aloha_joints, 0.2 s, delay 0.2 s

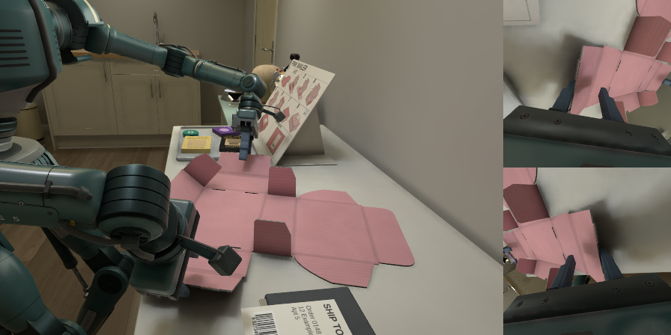R joints 66 53 -78 75 111 -69 12, 521 -259 845, 1 56 -83, -1 -83 -56, 46. L joints 63 48 -73 76 106 -69 19, 524 212 844, 0 -56 -83, 0 -83 56, 45. Torso joints 382. Base. Camera 667 -641 1179, -13 91 -39, 99 16 3
[1.097, 0.833, -1.268, 1.334, 1.842, -1.208, 0.334, 0.41, 1.152, 0.921, -1.360, 1.301, 1.945, -1.197, 0.218, 0.42, 0.382, 0.000, 0.000, 0.000]

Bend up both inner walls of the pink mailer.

[1.039, 0.854, -1.172, 1.302, 2.007, -1.223, 0.218, 0.12, 1.095, 0.939, -1.268, 1.258, 2.115, -1.230, 0.098, 0.13, 0.382, 0.000, 0.000, 0.000]
